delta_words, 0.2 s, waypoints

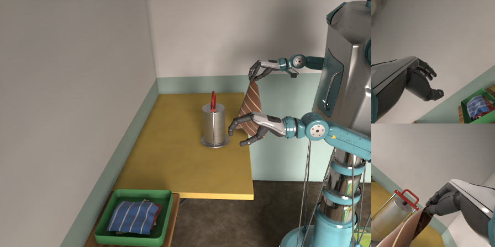R 278 554 1398, -69 73 4, -72 -69 4, 0, tips 15 38 126, 23 50 125, 4 50 127. L 121 509 810, -79 62 5, 61 79 -5, 40, tips 15 -19 124, 21 -74 125, 4 -75 125. Base. Camera 865, -4 48 87, 100 8 0

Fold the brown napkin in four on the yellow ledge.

R left 6 down 3 near 40 ccw 2t502521492i497488495m500492496 L right 0 close 1t500500500i500500500m500499500 B500500500
